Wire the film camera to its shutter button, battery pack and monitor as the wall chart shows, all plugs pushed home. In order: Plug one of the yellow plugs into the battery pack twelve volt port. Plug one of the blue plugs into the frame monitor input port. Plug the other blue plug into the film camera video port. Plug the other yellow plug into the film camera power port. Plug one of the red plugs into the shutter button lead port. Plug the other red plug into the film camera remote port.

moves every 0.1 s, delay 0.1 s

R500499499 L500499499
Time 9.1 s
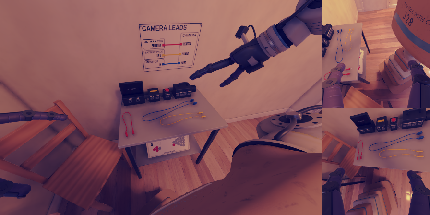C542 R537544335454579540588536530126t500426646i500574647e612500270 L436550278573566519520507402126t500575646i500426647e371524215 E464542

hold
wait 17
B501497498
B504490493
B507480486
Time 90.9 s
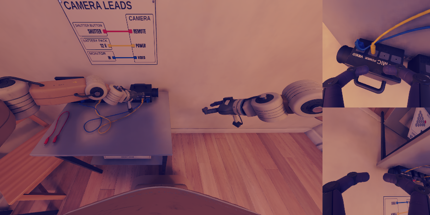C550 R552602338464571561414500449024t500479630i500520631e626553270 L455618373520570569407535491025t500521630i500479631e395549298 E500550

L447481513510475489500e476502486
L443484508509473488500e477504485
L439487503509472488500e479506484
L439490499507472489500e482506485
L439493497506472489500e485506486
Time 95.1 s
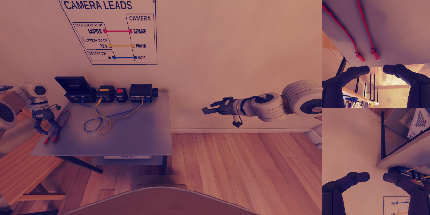C550 R552602338464571561414500449024t500479630i500520631e626553270 L352630312496586450600500493024t500521630i500480631e381556288 E500550

L501516494e504517495
L501512497
L503510498
L505508498
L506506498
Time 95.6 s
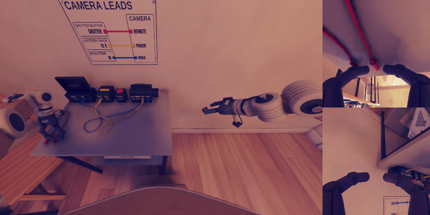C550 R552602338464571561414500449024t500479630i500520631e626553270 L352638310496586450600499492024t500521630i500480631e383564286 E500550

L506503498
L505500498
hold
Li500502500
Lt500498499i500505498
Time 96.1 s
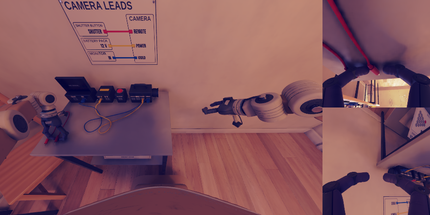C550 R552602338464571561414500449024t500479630i500520631e626553270 L354641311496587450600500492024t500520629i500480630e383565286 E500550

Lt500495498i500510496
Lt500489495i500518491
Lt500484491i500523485
Lt500487493i500518490
Lt500489495i500513495
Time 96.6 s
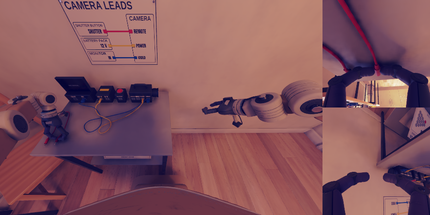C550 R552602338464571561414500449024t500479630i500520631e626553270 L354641310496587450600500492008t500514628i500490625e384565286 E500550

Lt500493497i500508498
Lt500494497i500507498
L501496498
L501492498501501500500t500492497i500510496
L501487500501503500500t500492496
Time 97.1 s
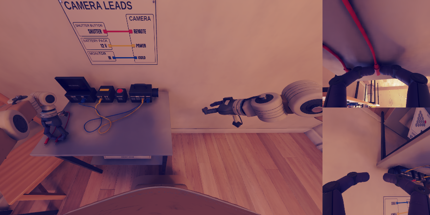C550 R552602338464571561414500449024t500479630i500520631e626553270 L354640310496586450600500492007t500513629i500490628e383565286 E500550

L502483504502506499500t500491496i500511495
L505483511503514497500
L508486517504522495500i500512493
L511488524506529493500
L513489529507535492500t500490494i500515491
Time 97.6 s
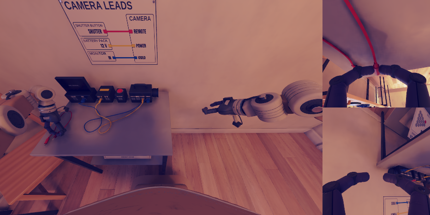C550 R552602338464571561414500449024t500479630i500520631e626553270 L355634316490589456596497472007t500512630i500489629e383562287 E500550

L516490529506537493500t500488492i500518489
L520490529506538494500t500486491i500520487
L522492528506538494500t500484489i500522484
L524495527505539495500t500483488i500525482
L528498526505539496500t500482487i500526480e516516502
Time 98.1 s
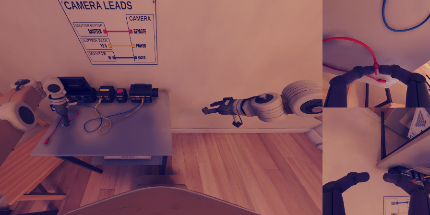C550 R552602338464571561414500449024t500479630i500520631e626553270 L364630333478595478555494417006t500512630i500489629e389562291 E500550

L531499525505539497500e522530498
L532498522505538498500e526535495
L534498519505539499500e527532493
L537498518506539500500e525528492
L538499516506538502500e521523492
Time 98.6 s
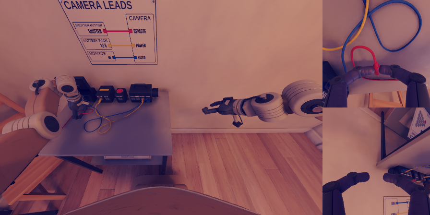C550 R552602338464571561414500449024t500479630i500520631e626553270 L380630347476597504486501401006t500512630i500490629e400575290 E500550

L541499515506540503500e519521491
L543499513507540504500e516520488
L544500511508539504500e511521484
L545501509508539505500e505521481
L544499506509538507500e502520479
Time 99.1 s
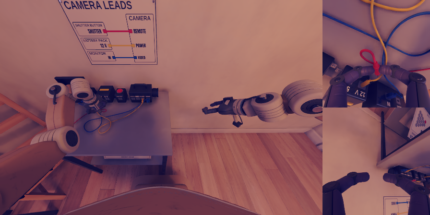C550 R552602338464571561414500449024t500479630i500520631e626553270 L401630357483594531424507435006t500512630i500490629e410587284 E500550

L543497504510536507500e498517480
L538497505510532506500e490510486
L529499507508525505500
L519504508505516503500
L509508509503509501500
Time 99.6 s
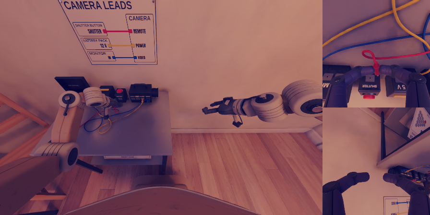C550 R552602338464571561414500449024t500479630i500520631e626553270 L423629361497586551400501491006t500512630i500490629e408594276 E500550

L502509508502504500500
L498507505
hold
L498500500t500483488i500524482
Lt500487491i500519487
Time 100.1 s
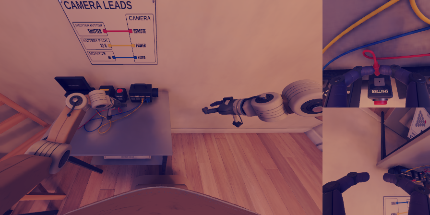C550 R552602338464571561414500449024t500479630i500520631e626553270 L426633365500584554400500500006t500512630i500490629e403592276 E500550

Lt500490494i500515491
Lt500492494i500513492
L499498499
L498498499
hold
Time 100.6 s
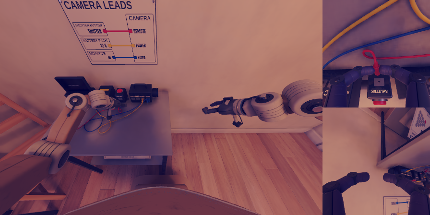C550 R552602338464571561414500449024t500479630i500520631e626553270 L426634365500584554400500499006t500513630i500490630e403592276 E500550

hold
hold
L498497505498501501500
L497495510496502501500
L498494512494503500500t500490494i500514491
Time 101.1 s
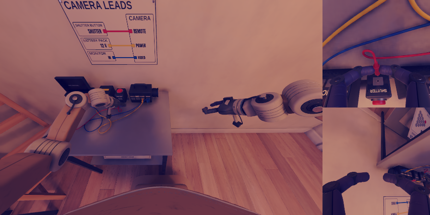C550 R552602338464571561414500449024t500479630i500520631e626553270 L425633367500585552400500500006t500513630i500490630e403591277 E500550

L499494511494504500500t500491495i500513492
L499495509t500490494i500514491
L500497506t500491495i500513492
L500498504
L500499504
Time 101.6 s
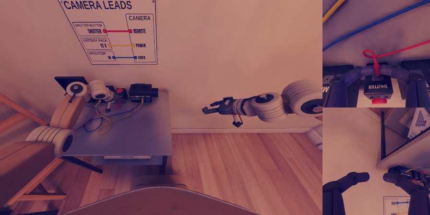C550 R552602338464571561414500449024t500479630i500520631e626553270 L425632372502588547400500504006t500513630i500490630e406584285 E500550

L499499504
L499498503
Lt500491494i500514491
Lt500489493i500517489
L499498501t500487491i500519486
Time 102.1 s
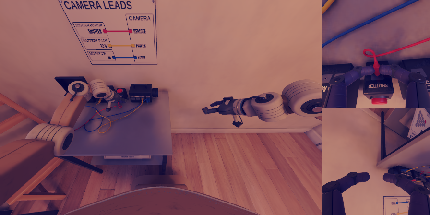C550 R552602338464571561414500449024t500479630i500520631e626553271 L425632374502588547400499504006t500512630i500490630e406583287 E500550

Lt500485490i500521484
Lt500484488i500524482
Lt500482487i500526480
hold
L500498500
L500498501
L500498502
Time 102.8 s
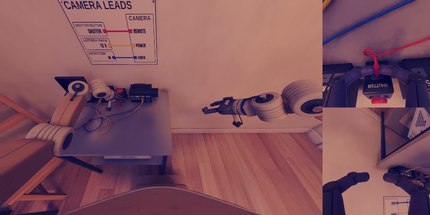C550 R552602338464571561414500449024t500479630i500520631e626553270 L425632374502588547400499504006t500512630i500490630e406582287 E500550

L499498503
L499498504
L499497504
L500497505
L500498506
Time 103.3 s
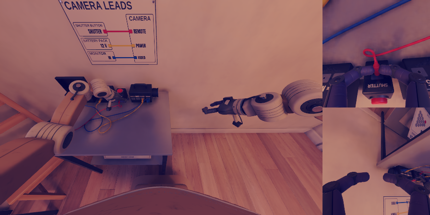C550 R552602338464571561414500449024t500479630i500520631e626553271 L425632375501588547400499505006t500512630i500489629e406582288 E500550

L499497506
L499497506i500525481
L500497506
L500497504
L500497504
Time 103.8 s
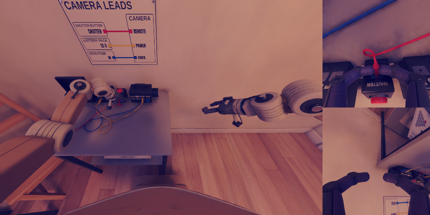C550 R552602338464571561414500449024t500479630i500520631e626553271 L425632377501588547400499504006t500512630i500489629e407580289 E500550

hold
hold
L500497502
L500497500
L499497499
L499497497
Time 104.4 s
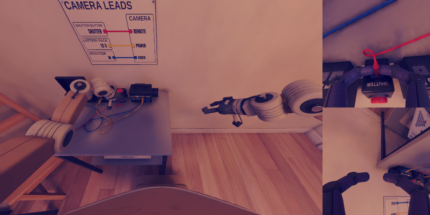C550 R552602338464571561414500449024t500479630i500520631e626553271 L425632376501588547400499504006t500512630i500489630e407581289 E500550

hold
L500498497
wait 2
Lt500491494i500514491
Lt500500499i500501500
Lt500502500i500498500
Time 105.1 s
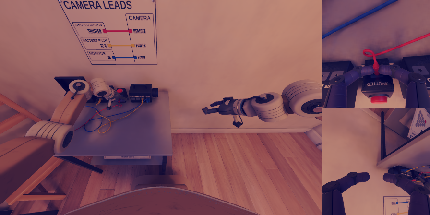C550 R552602338464571561414500449024t500479630i500520631e626553270 L425632376502588547400500504006t500512630i500489630e407581288 E500550

Lt500504500i500496500
Lt500508500i500491500
Lt500508500i500491500
Lt500505500i500494500
Lt500501500
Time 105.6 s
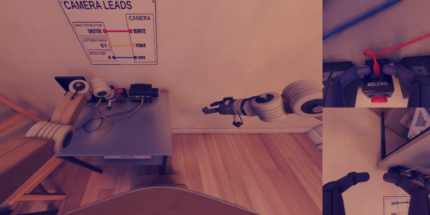C550 R552602338464571561414500449024t500479630i500520631e626553270 L425632376502588547400500504023t500521630i500481630e407581288 E500550

hold
hold
Le498494504
L500498499e493487507
Le490481510
L499498499e489479510
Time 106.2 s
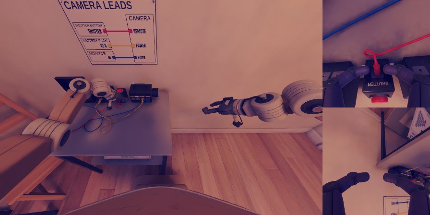C550 R552602338464571561414500449024t500479630i500520631e626553270 L425632376501588547400499504025t500521630i500480630e405579289 E500550

Le490479510
Le492479510
Le494479509
Le495478509
Le496478509
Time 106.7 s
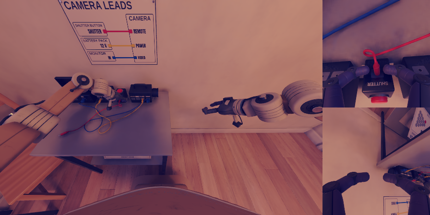C550 R552602338464571561414500449024t500479630i500520631e626553270 L425632376501588547400499504025t500521630i500480630e399569293 E500550

Le497479508
Le499479508
Le501479508
Le503479508
Le503479507
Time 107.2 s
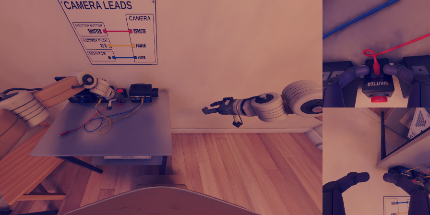C550 R552602338464571561414500449024t500479630i500520631e626553270 L425632376502588547400500504025t500521630i500480630e396558296 E500550

Le505480507
Le507481507
Le508480507
Le509482507
L499497498e508484505
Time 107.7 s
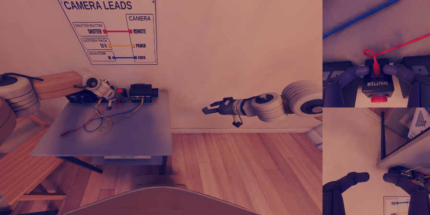C550 R552602338464571561414500449024t500479630i500520631e626552270 L425632376502588547400500504025t500521630i500480630e398547299 E500550

L499495497
L499491495
L499485492
L497478489500498500500
L493474484500495500500
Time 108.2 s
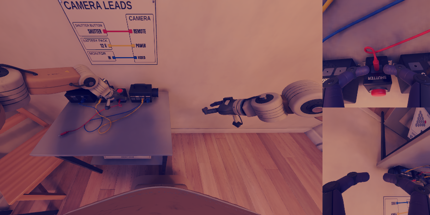C550 R552602338464571561414500449024t500479630i500520631e626553270 L424627374502588547400500504025t500521630i500480630e397541300 E500550

L486477479500489500500
L478484474499480500500
L470493471499473501500e492494496
L463500469500466501500e495497498
L459505467500462501500e497502499
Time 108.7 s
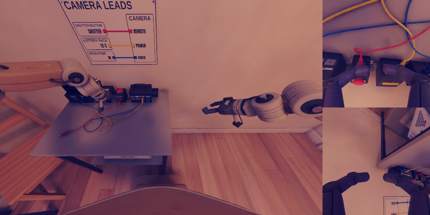C550 R552602338464571561414500449024t500479630i500520631e626553270 L413619361486588545404500471025t500521630i500480630e389534296 E500550

L458506467500462501500e500504500
L458506467500462501500e504499502
L459507468500462501500e505497503
L458506468500461501500e505496503
L457505468500462502500e504496503
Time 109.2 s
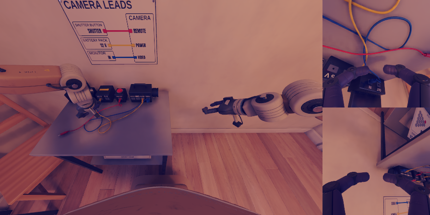C550 R552602338464571561414500449024t500479630i500520631e626553270 L391623344460588527445500417025t500521630i500480630e387534295 E500550

L457506468499462502500e502500501
L457505468500461501500
L459505470500463501500
L464504473500469501500
L471503478500475501500
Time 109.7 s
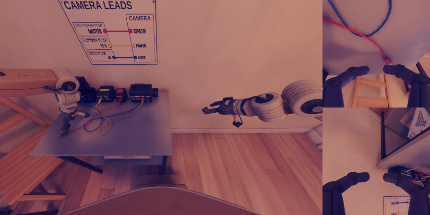C550 R552602338464571561414500449024t500479630i500520631e626553270 L369627327451587495510499400025t500521630i500480630e385535293 E500550

L481502484500483500500
L489501490500490500500
L496499496500496500500
hold
L500498499
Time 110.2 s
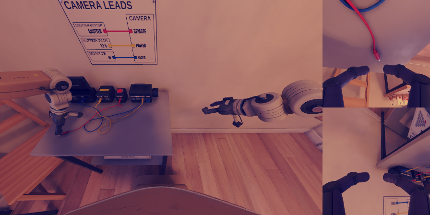C550 R552602338464571561414500449024t500479630i500520631e626553270 L362628322453587484532500405025t500521630i500480630e382537292 E500550

hold
L499500498501498499500
L498503498502494497500
L495507497503490494500
L493511496504485492500
L493513496505484491500
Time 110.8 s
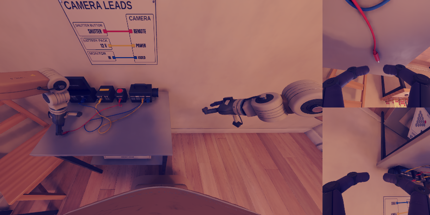C550 R552602338464571561414500449024t500479630i500520631e626553270 L360630321458589482539500408025t500521630i500480630e381539291 E500550

L495515498504488493500
L496516498503494496500
L499516498
L500512499501499499500
L501507499
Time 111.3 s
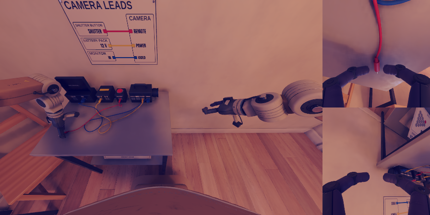C550 R552602338464571561414500449024t500479630i500520631e626553270 L358639320471594481555500417025t500521630i500480630e379544289 E500550

hold
L500500499
L500500499
Li500500501
hold
Lt500495501i500504501
hold
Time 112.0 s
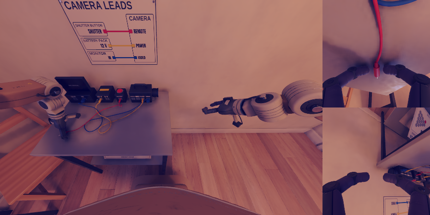C550 R552602338464571561414500449024t500479630i500520631e626553270 L358641320472594481556500417024t500521630i500480630e380546289 E500550

Li500505500
Lt500498500i500505500
Lt500498500i500505500
Li500504500
Lt500497501i500504501
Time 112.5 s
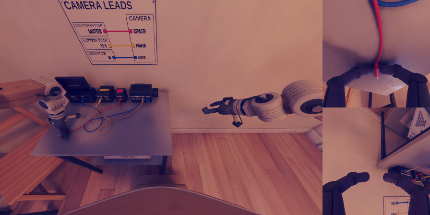C550 R552602338464571561414500449024t500479630i500520631e626553270 L358641320472594481556500417012t500515629i500486630e380546289 E500550

Lt500497501i500504501
Lt500499499i500503498
Lt500493495i500514491
Lt500487490i500522483
Lt500485490i500523483
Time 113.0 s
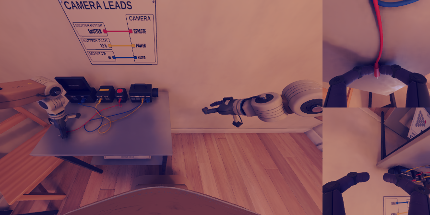C550 R552602338464571561414500449024t500479630i500520631e626553270 L358641320472594481556500417007t500513629i500490629e380546289 E500550

Lt500487493i500520488
Lt500490495i500516491
L500497498t500492496i500514493
L500495498t500490494i500516490
L502490499500501500500
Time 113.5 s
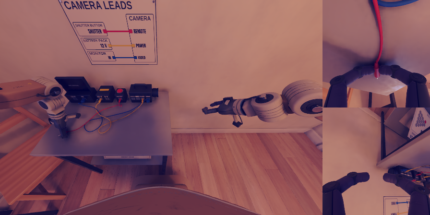C550 R552602338464571561414500449024t500479630i500520631e626553270 L358641320472594481556500417006t500512629i500490630e380545289 E500550

L506484501500504500500t500493496i500512493
L514481504501509500500
L525480509503517499500e496483498
L537482514504525498500e499482500
L548487518505532497500t500491495i500515491e502487502
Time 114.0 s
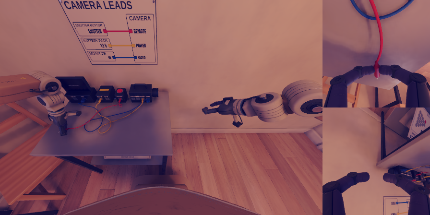C550 R552602338464571561414500449024t500479630i500520631e626553270 L364634323470594487544502410006t500512629i500490630e377540287 E500550

L553492520505535496500t500489493i500517488e505492504
L554494521505537496500t500488492i500520486e508495507
L555496521506538497500t500486491i500522484e509495507
L556497522506539496500t500484489i500524481e509497507
L554497522506538496500i500525480e510499507
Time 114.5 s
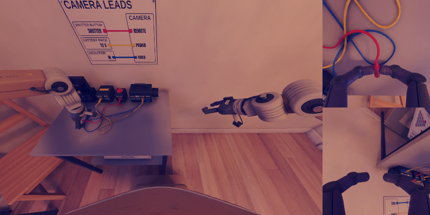C550 R552601338464571561414500449024t500479630i500520631e626553270 L392629335476596515480510403006t500512629i500490630e380534289 E500550

L555498522506538496500t500482488i500527479e512501508
L555497522506538496500e512501508
L553497523506538496500e512502508
L553496523506538496500e513504508
L553497523506538496500e517506510
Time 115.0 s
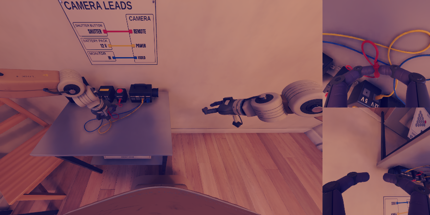C550 R552602338464571561414500449024t500479630i500520631e626553270 L421629348500594534423522440005t500512629i500490630e386534294 E500550

L549498524506535496500e519506510
L540503523505529496500e522509511
L529506521504522497500
L518511517503514498500
L508512513502507498500
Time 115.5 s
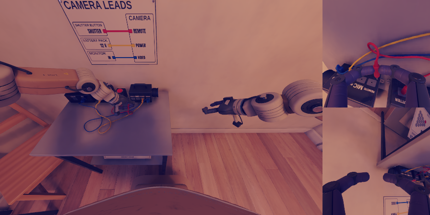C550 R552602338464571561414500449024t500479630i500520631e626553270 L445629360525590535405529493005t500511629i500490630e396537299 E500550

L502509508
L499505504t500484489i500526480
Lt500487492i500522485
Lt500491495i500517490
L499499499t500492495i500514491
